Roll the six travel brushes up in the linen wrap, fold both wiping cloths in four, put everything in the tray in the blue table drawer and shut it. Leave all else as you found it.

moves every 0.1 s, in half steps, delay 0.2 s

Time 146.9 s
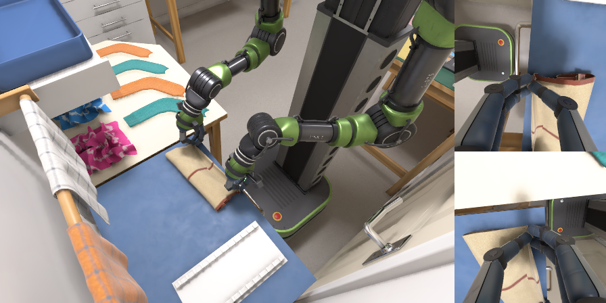C556 R466682386500600500582500558000t500494646i512505647m488505647e534632464 L504682342500600500419500442000t500506646i512494647m488495647e604633362

hold
Rt500518491m500486494
Rt500512493i500491495m500492496 Lt500489494i500508496m500509495
Rt500496498i500505498m500506499 Lt500504498i500494498m500494498
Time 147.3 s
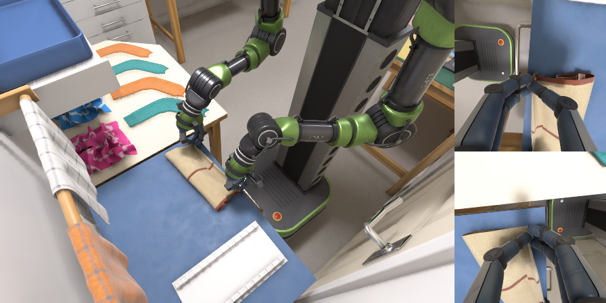C556 R466682386500600500582500558000t500494646i512505647m488505647e534632464 L504682342500600500419500442000t500506646i512494647m488495647e604633362

Rt500485499i500517499m500517500 Lt500516500i500483500m500482500
Rt500479500i500520500m500520500 Lt500521500i500480500m500480500
Rt500482501i500517501
Rt500491500i500508500m500508500 Lt500508500i500493500
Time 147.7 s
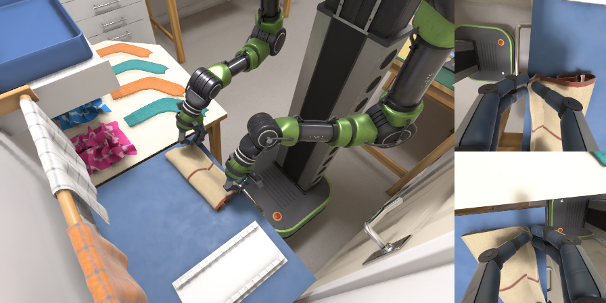C556 R466682386500600500582500558018t500482645i512517646m488518646e534632464 L504682342500600500419500442020t500518645i512482646m488482647e604633362

Lm500498500
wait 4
R503500500 L499500502
R504500498 L498502503
R510502497 L497502508
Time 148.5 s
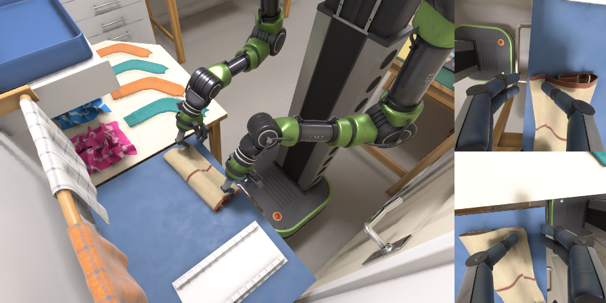C556 R466682386500600500582500558035t500473645i512525646m488525646e534632464 L504682342500600500419500442035t500526645i512475646m488475647e604633362

R513502495 L496502512
R518502498 L500500514
R522500501 L504500515
R522498503 L508500516
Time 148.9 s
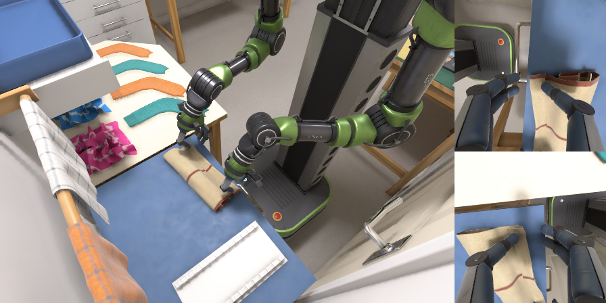C556 R467682385500600500582500558035t500473645i512525646m488525646e533632465 L504682343500600500419500442035t500526645i512475646m488475647e604633362

R522498503 L508500516
R521500505 L507500517
R521500505 L507500517
R521500505 L508498516
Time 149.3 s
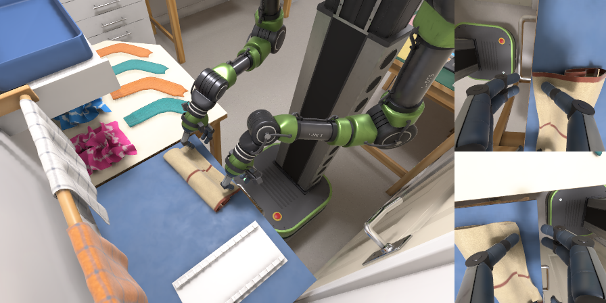C556 R471682386500600500582501558035t500473645i512525646m488525646e534632467 L504682346500600500419500442035t500526645i512475646m488475647e605632361

R521500505 L508498516
R524500505 L508498516
R523500506 L508500516
R522498503 L510500517
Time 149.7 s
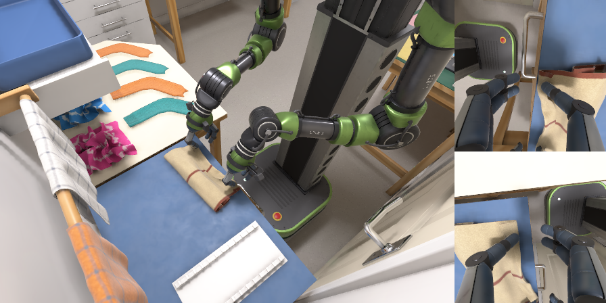C556 R474682386500600500582501558035t500473645i512525646m488525646e535631470 L505682349500600500419500442035t500526645i512475646m488475647e606632361

R519496504 L508498516
R520494502 L507494517
R520492502 L506492516
R517488500 L502488514
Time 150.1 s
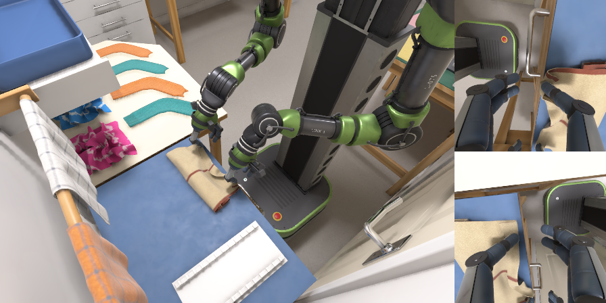C556 R478682387499600500582501558035t500473645i512525646m488525646e535631473 L507682352500600500419500442035t500526645i512475646m488475647e608632360

R513484499 L500484510
R508480496 L499482509
R506480495 L498482506
R503480495 L497480505
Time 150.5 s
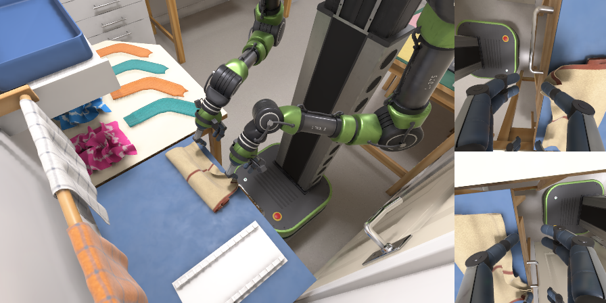C556 R481680387500600500582501558035t500473645i512525646m488525646e535630474 L507680354499600500419500442035t500526645i512475646m488475647e608632359

R503480495 L497480505
R503480495 L497480505
R503482495 L498484503
R502486497 L498486503
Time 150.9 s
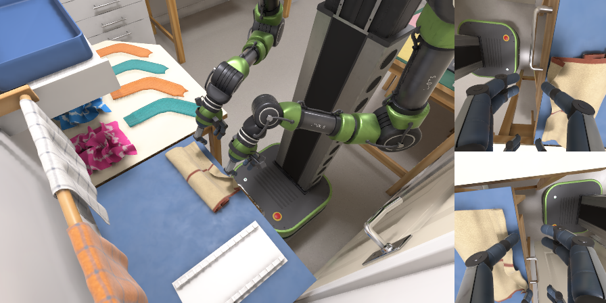C556 R482677386500600500582500558035t500473645i512525646m488525646e534630474 L507677355499600500419500442035t500526645i512475646m488475647e607632359

R502490497 L499490502
hold
R502496501
L502498501
